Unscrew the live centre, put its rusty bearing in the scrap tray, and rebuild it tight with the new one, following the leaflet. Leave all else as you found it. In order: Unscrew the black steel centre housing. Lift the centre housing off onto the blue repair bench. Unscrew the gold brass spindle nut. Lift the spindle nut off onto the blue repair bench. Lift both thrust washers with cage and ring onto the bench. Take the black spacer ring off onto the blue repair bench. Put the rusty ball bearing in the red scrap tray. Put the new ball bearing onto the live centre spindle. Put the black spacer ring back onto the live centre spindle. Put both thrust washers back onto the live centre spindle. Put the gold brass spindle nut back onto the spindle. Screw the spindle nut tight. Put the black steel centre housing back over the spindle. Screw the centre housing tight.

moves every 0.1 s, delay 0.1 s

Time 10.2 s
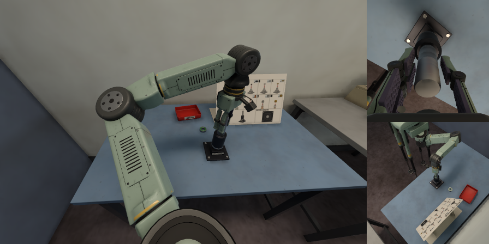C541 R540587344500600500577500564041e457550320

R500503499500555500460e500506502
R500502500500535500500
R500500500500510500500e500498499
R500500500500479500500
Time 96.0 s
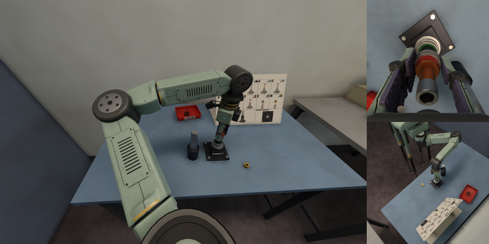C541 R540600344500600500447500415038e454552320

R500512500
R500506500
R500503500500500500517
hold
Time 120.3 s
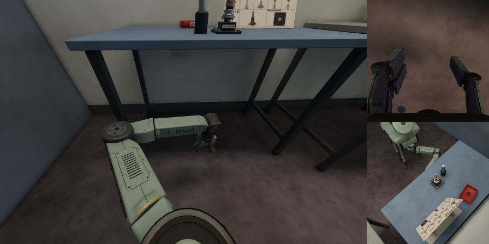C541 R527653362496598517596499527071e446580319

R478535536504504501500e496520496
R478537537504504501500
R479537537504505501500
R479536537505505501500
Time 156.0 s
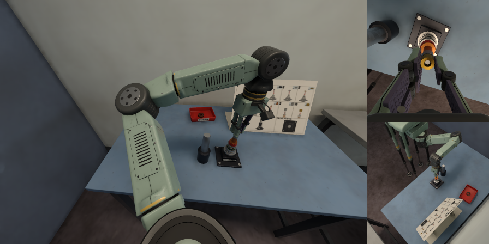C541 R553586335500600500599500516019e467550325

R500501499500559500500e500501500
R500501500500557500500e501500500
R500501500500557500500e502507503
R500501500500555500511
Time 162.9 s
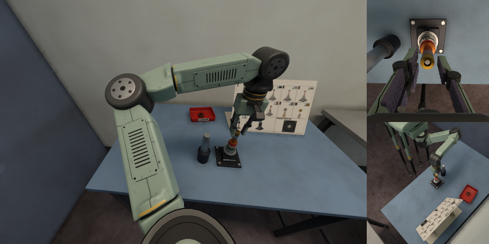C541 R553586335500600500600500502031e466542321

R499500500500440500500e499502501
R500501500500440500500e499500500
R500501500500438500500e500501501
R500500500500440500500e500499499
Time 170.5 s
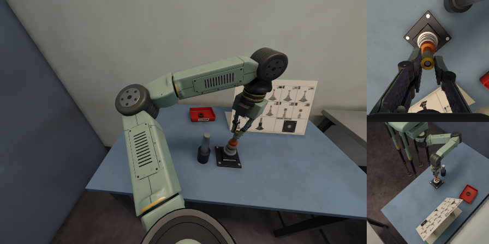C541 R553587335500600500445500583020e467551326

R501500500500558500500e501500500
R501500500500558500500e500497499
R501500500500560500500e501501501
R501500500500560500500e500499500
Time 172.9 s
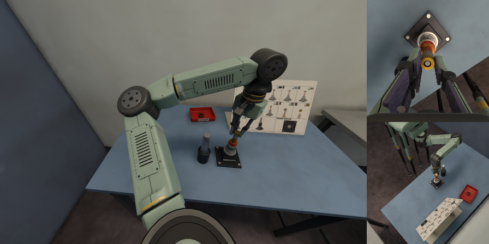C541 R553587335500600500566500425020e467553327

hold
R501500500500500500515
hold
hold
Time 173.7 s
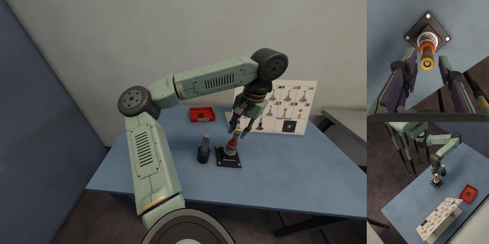C541 R553587335500600500565500424035e467553327

R498478499500468500500
R494473499500456500503
R486475500501448500500e487466476
R479481499500447500505e481473475
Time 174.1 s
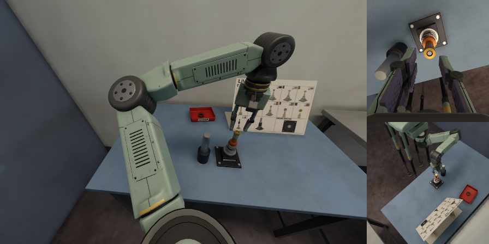C541 R551577335500600500595500468038e466544323

R470488499500446500500e475488479
R465493498500447500504e471496479
R462496498500446500500e468501479
R462497498500446500503e470496474
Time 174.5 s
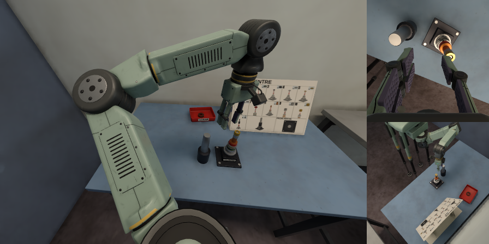C541 R538572334500600501589500546045e456537313

R467502499499447500500e474500478
R472508499499446500500e478503481
R480517499500446500500e482507487
R488523499500450501500e488508494
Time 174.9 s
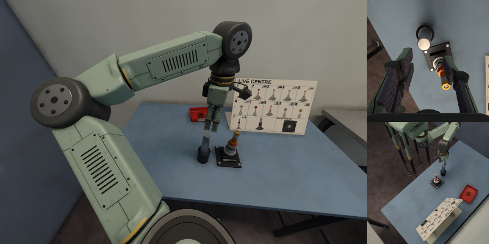C541 R525574334501600500530500595047e444537303

R495522500500461501500e493511501
R499516500500475500500
R500509500500487500500
hold
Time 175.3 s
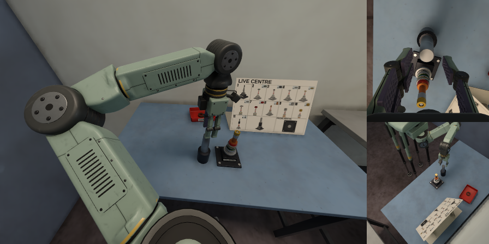C541 R523583333500600500480500598047e441540302

hold
hold
R500505499
R500513498
R500525499
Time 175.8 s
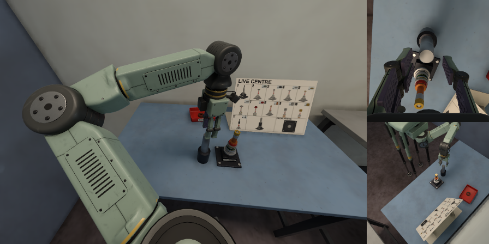C541 R523583334500600500479500598047e440540301

R500534500
R500536500
R500531500
R500522500
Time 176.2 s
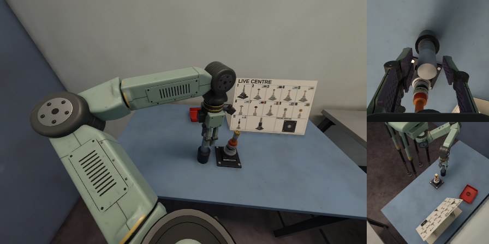C541 R523596333499600500479500598047e439545303

R500513499
R500506500
hold
hold
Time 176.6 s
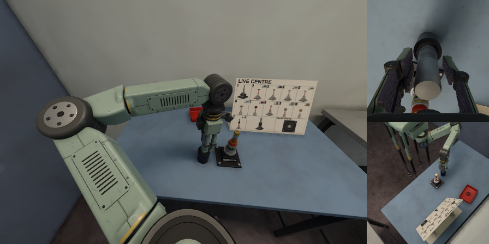C541 R523603333500600500479500598047e438548304

R500500500500500500460
R500500500500500500460
R500500500500500500460
R500500500500500500460
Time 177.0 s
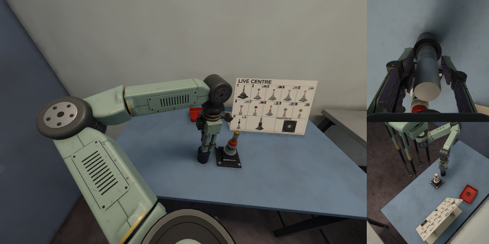C541 R523603333500600500479500598039e438548304

R500500500500500500465
hold
hold
hold
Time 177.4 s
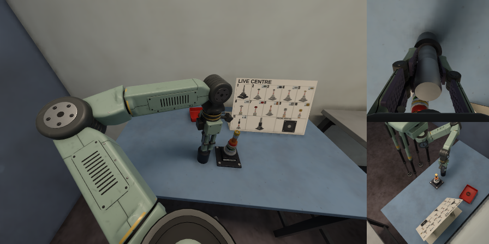C541 R523603333500600500479500598031e438548304

hold
hold
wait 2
R500494500500499500500
R500486500500495500500
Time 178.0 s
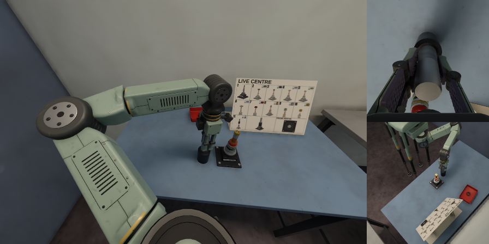C541 R523603333500600500479500598030e438548304

R500472500500481500500e502493499
R500460500500465500500e504486496
R500450500500455500500e506483496
R500447500501451500500e508478493
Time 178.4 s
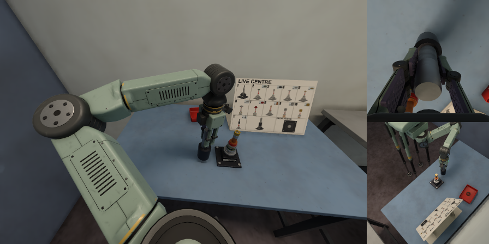C541 R523594333500600500453500588030e439545302

R501447500501449500500e509477493
R500450499500449500500e510480495
R501450499500450500500e511482497
R500453500500453500500e512480495
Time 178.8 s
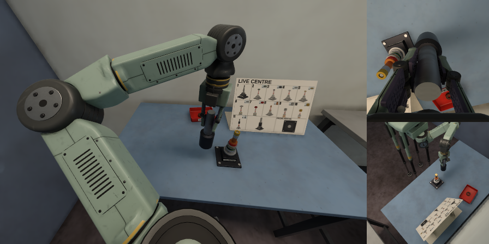C541 R523572333500600500406500533030e442536300

R501463500501463500500e510485496
R500476500501477500500e506494501
R500488500500489500500e503499503
hold
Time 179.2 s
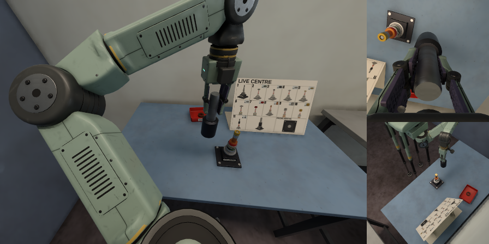C541 R523557333500600500402500480030e446530299

hold
R509498500500492501500e507496503
R521497501500482501500e517498514
R537497502500469500500e529499524
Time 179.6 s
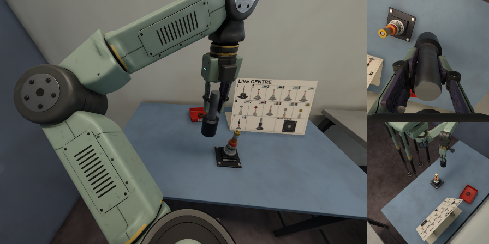C541 R523557333500600500403500476030e448530300

R549497503500459500500e538497527
R551496503500456500500e542499528
R548497502501457500500e540500524
R534505502501465499500
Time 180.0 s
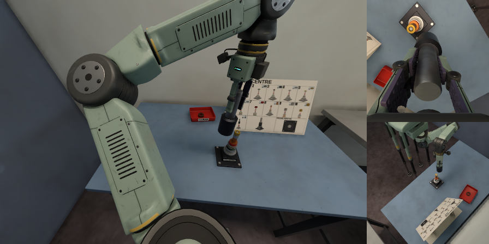C541 R542556334499600499432499427030e463529311

R520513501500474499500
R508520500500485499500
R502525500
R499527500e492513506
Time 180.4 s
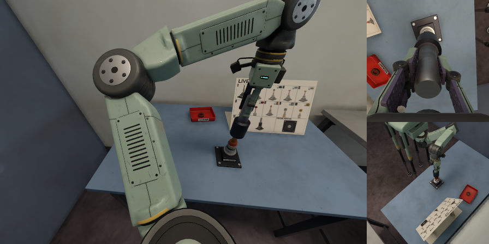C541 R553562335500600500465500406030e469528314

R499526500
R499527500
R500527500
R500523499
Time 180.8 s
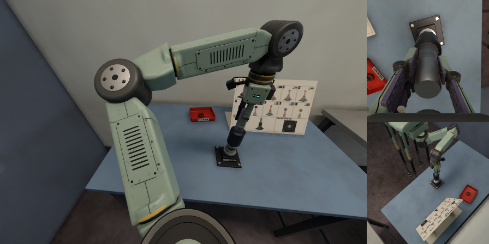C541 R553575335500600500466500406030e466533316

R499520499
R499513500
R499509500
R500506500
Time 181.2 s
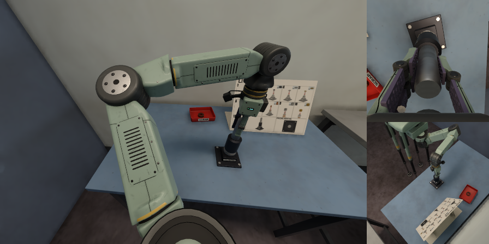C541 R553585335500600499466500406030e465537318

R500505499
hold
hold
R499501500500524500500
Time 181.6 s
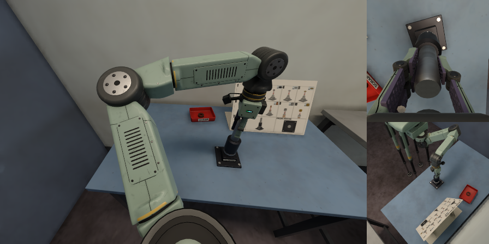C541 R553586335500600500466500406030e465537318

R499499500500547500500e502525515
R500499500500556500500
R500499500500557500500
R500499500500557500500
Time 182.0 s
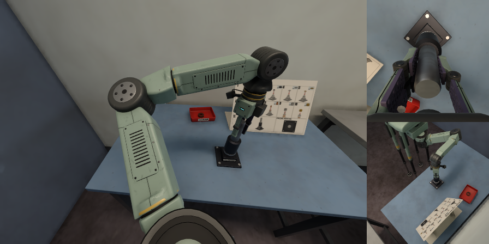C541 R553586335500600500416500446030e466545323

R500499500500559500500e502510505
R500499500499558500500e501501501
R500499500499558500500e500500500
R500499500500558500500e500498499
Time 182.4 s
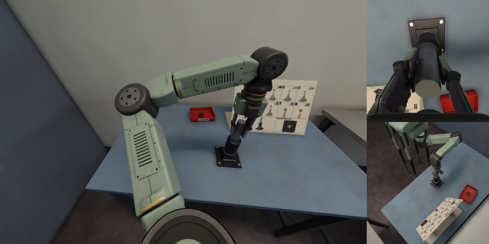C541 R553587335500600500404500528030e467550325

R500499500500558500500e501502501
R500499500500558500500e500499500
R500499500500559500500e500500500
R500499500500558500500e500500500
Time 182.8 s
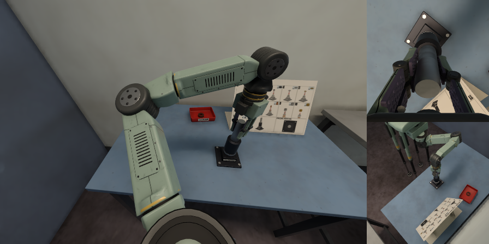C541 R553587335499600500459500591030e467551326

R501499500500558500500e500498499
R501499499500557500500e500500500
R500499499499558500500e500498499
R500499499499559500500e500500500
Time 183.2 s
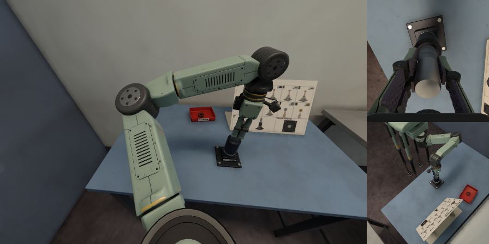C541 R553586335500600500541500591030e467550326

R500499499500559500500e500499500
R500499499500559500500e500499500
R500499499500558500500e500500500
R500499499500558500500e500498499
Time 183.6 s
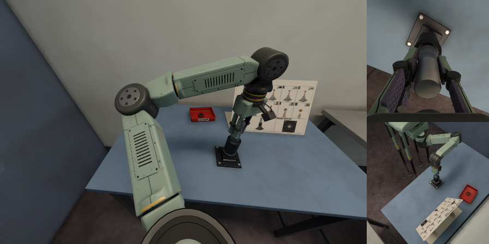C541 R553587335500600501593500538030e467550325

R500499499500558500500e501502501
R500499499500559500500e500498499
R500499499500558500500e501504502
R500499499500558500500e501504502
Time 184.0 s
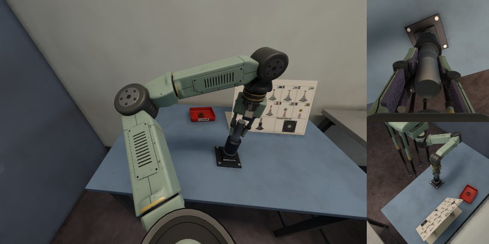C541 R553587335500600500584500446030e466551325

R500501499500555501510e502504502
R500501499500534501500
R500501499500513500500
hold
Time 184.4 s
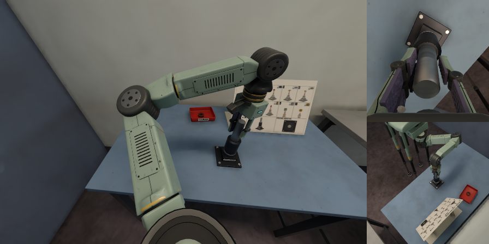C541 R553587335500600500537500407038e467552326

hold
hold
R500500500500475500500
R500500501500450500500
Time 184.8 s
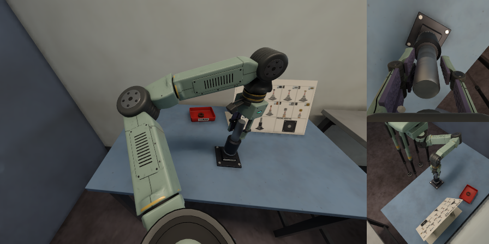C541 R553587335500600500540500408040e467553326

R500500501500440500500e496472486
R500500500499440500500e497476488
R500500500500438500500e498487493
R500500501500439500500e500497498
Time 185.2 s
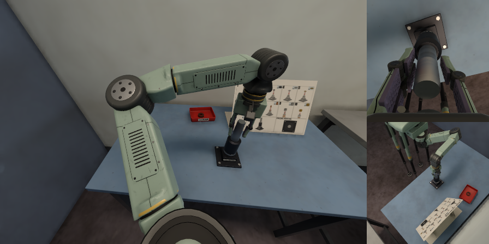C541 R553587335500600500596500472040e465543322

R500501501500440500500e500499499
R500500500500440500500e499500500
R500500500500440500500e500503502
R500501500500439500500e499499499
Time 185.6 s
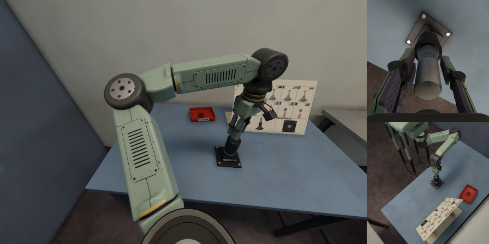C541 R553587335500600500582500557040e465542321

R500501501500438500500e499500500
R500500500500439500500e500502501
R500500500500439500500e499498499
R500500500500440500500e499499499
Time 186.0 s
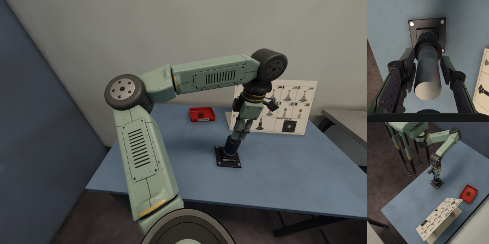C541 R553587335500600500506500600040e465543321

R500500500500439500500e500501500
R500501500500439500500e500501500
R500500500500440500500e500502501
R499500499500439500500e500499499
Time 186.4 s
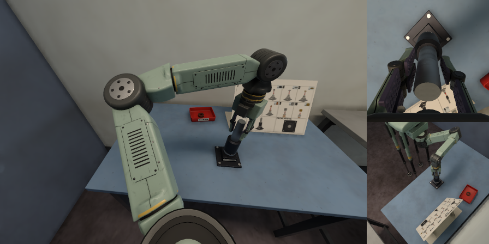C541 R553588335500600500427500568040e465542321

R500500499500439500500e500498499
R500500500500440500500e500501501
R500500500500441500500e501503502
R500501500500446500460e501502501
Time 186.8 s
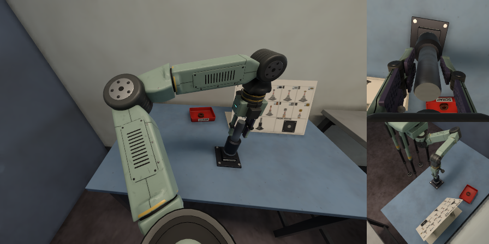C541 R553588335500600500401500485040e465542321

R500501500500464500500
R500500500500489500500
R500500500500521500500
R500500500500547500500e504523513
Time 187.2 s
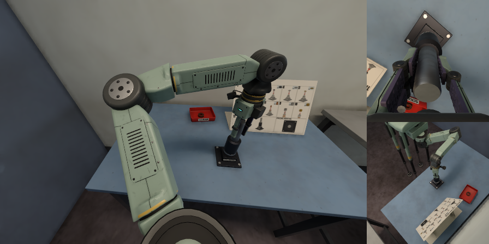C541 R553588335500600500414500449031e465542321

R500500500500560500500
R500500500500561500500e503514507
R500500500500560500500e502506503
R500500500500561500500e501501501
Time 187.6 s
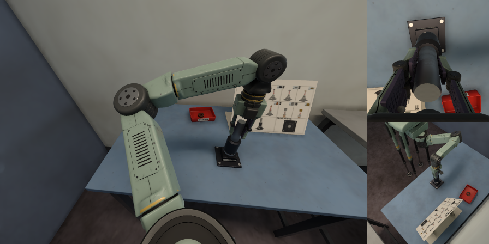C541 R553588335500600500402500521030e466550325

R500500500500561500500e501499500
R500500500500560500500e501501501
R500500500500560500500e501499500
R500500500500562500500e501502501
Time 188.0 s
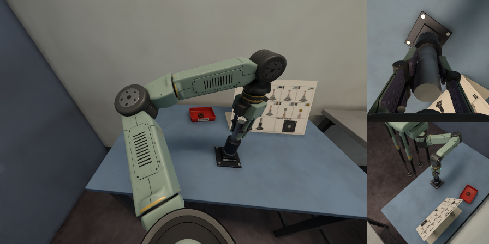C541 R553588335500600500465500594030e466551326

R500500500500561500500e501500500
R500500500500561500500e501502501
R500500499500561500500e500499500
R500500499500561500500e500498499
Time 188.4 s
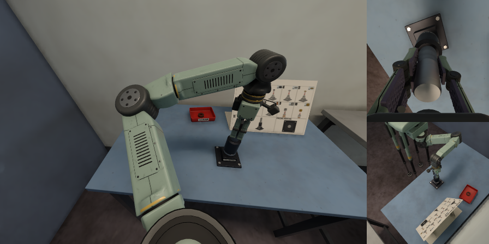C541 R553588335500600500551500586030e467552326

R500500499500561500500e501502501
R500500499500560500500e500500500
R500500499500561500500e499496498
R500500499500561500500e499498499
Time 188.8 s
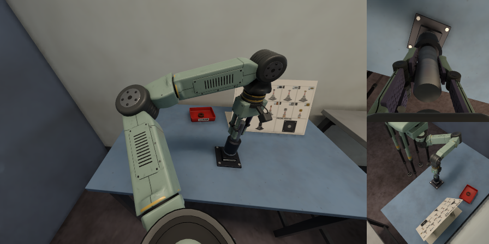C541 R553588335500600500599500513030e467552326

R500500499500561500500e499498499
R500500499500561500500e500504502
R500500499500561500500e501507503
R500500499500557500510e501504502
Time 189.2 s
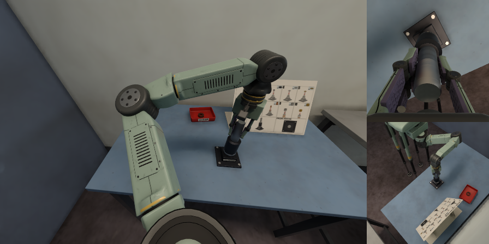C541 R553588335500600500573500431030e467551326

R500500499500537500500
hold
R500500500500502500500
hold
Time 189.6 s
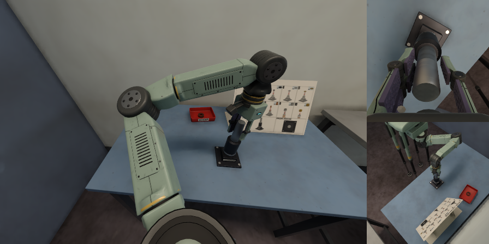C541 R553588335500600500537500407040e467553327

hold
R500500500500475500500
R500500500500450500500e495478489
R500500500500439500500
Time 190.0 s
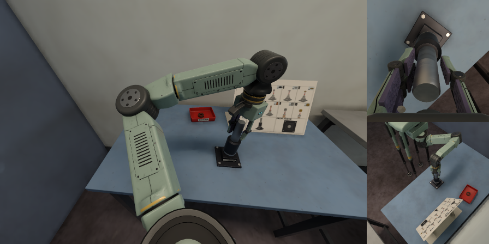C541 R553588335500600500548500412040e467552326

R500500501500439500500
R500500501500440500500e498488493
R500500500500439499500e499501500
R500500500500440499500e498500499
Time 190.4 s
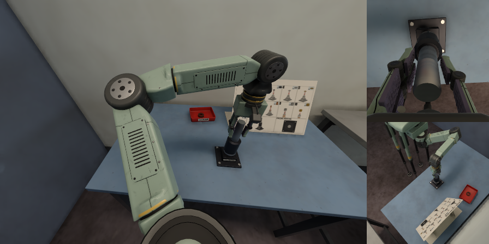C541 R553588335499600500599501484040e465542321

R500500501500440500500e500499499
R500499501500440500500e501503502
R500500500500440500500e500503502
R500500500500440500500e500500500
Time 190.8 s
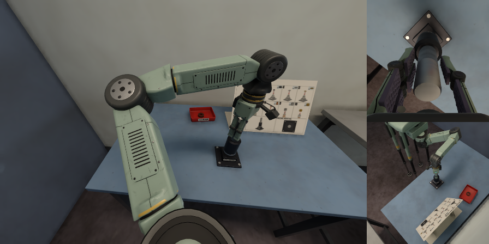C541 R553588335500600500567500574040e465543321

R500500500500440500500e500500500
R500500500500439500500e499499499
R499500500500440500500e499500500
R499500500500440500500e499500499
